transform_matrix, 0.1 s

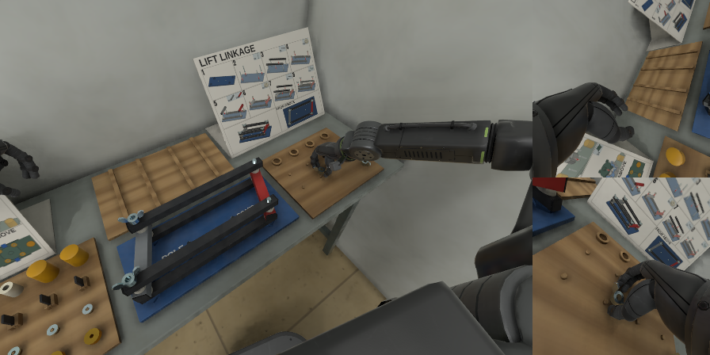R 509 -344 22, 0 1 -100, 98 18 0, 31, tips 12 17 105, 20 61 105, 5 61 105, -8 34 56, -18 33 50. L 515 289 223, 0 -1 -100, -95 33 0, 27, tips 12 -19 104, 20 -59 106, 5 -60 106, -8 -34 55, -18 -33 50. Base. Head -20 50. Camera 125 -27 541, 60 -22 -77, -34 -94 0
right matrix: -0.184 0.983 -0.002 0.509 0.983 0.184 0.006 -0.344 0.007 -0.001 -1.000 0.022; gripper: 0.031; thumb: 0.012 0.017 0.105; index: 0.020 0.061 0.105; middle: 0.005 0.061 0.105; ring: -0.008 0.034 0.056; little: -0.018 0.033 0.050
left matrix: -0.325 -0.946 -0.003 0.515 -0.946 0.325 -0.006 0.289 0.007 0.000 -1.000 0.223; gripper: 0.027; thumb: 0.012 -0.019 0.104; index: 0.020 -0.059 0.106; middle: 0.005 -0.060 0.106; ring: -0.008 -0.034 0.055; little: -0.018 -0.033 0.050
base: 0.000 0.000 0.000
head: -0.352 0.869

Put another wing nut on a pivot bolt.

right matrix: -0.184 0.983 -0.002 0.509 0.983 0.184 0.006 -0.344 0.006 -0.001 -1.000 0.021; gripper: 0.025; thumb: 0.012 0.022 0.105; index: 0.020 0.057 0.105; middle: 0.005 0.058 0.105
left matrix: -0.325 -0.946 -0.002 0.515 -0.946 0.325 -0.006 0.289 0.007 0.000 -1.000 0.223; thumb: 0.013 -0.019 0.104; middle: 0.005 -0.059 0.106; little: -0.018 -0.033 0.049
